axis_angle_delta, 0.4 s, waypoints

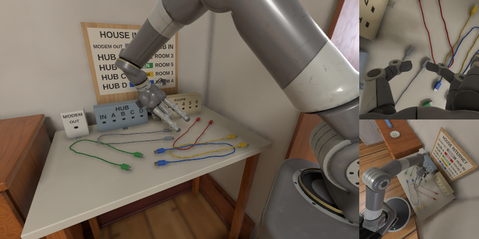R 634 -95 911, -14 -44 -89, -99 14 8, 30, tips 0 -28 158, 30 125 156, 0 26 160, -30 125 156. Base. Camera 164 402 1223, 55 -72 -42, -79 -61 1

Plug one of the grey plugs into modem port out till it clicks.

position: 2.0 -3.7 -4.3; rotation: -0.11 0.05 -0.99 28.3; gripper: 3.0; thumb: 0.0 0.0 0.0; index: 0.0 -0.1 0.0; middle: 0.0 0.0 0.0; ring: 0.0 -0.1 0.0
base: 0.0 0.0 0.0
